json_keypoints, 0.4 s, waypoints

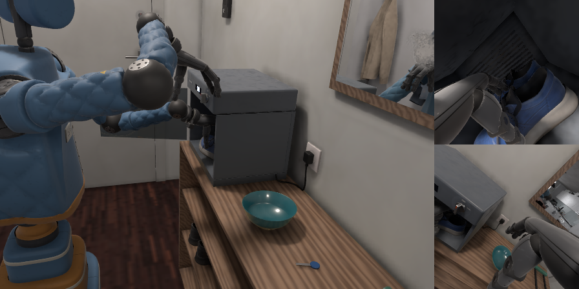R 498 -103 1181, 11 0 -99, 99 0 11, 96, tips 17 -13 122, 29 106 124, 6 107 125, -18 107 121. L 672 177 911, 37 7 -93, -92 -10 -37, 93, tips 17 8 123, 29 -100 125, 6 -101 125, -17 -101 121. Camera 261 -1031 1429, 29 87 -39, 95 -30 5
{"right": {"points": [485.5, -103.1, 1300.3, 440.5, -103.2, 1174.9, 555.8, -103.2, 1187.1], "thumb": [16.8, -12.7, 121.9], "index": [29.1, 105.9, 123.5], "middle": [5.6, 107.0, 124.6], "ring": [-18.0, 106.8, 121.1]}, "left": {"points": [627.8, 167.9, 1022.7, 619.6, 171.3, 890.4, 723.5, 182.5, 932.2], "thumb": [17.1, 8.2, 123.1], "index": [28.5, -100.4, 124.7], "middle": [5.6, -101.2, 124.5], "ring": [-17.4, -100.9, 121.0]}}

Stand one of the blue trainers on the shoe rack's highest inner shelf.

{"right": {"points": [487.0, -102.6, 1300.6, 440.5, -102.9, 1175.6, 556.0, -102.7, 1186.6]}, "left": {"points": [635.8, 182.0, 995.3, 631.5, 181.8, 866.3, 720.8, 191.2, 898.6], "thumb": [17.2, -0.6, 124.0], "index": [27.1, -90.2, 124.6], "middle": [5.6, -92.8, 124.5], "ring": [-17.1, -92.5, 121.0]}}
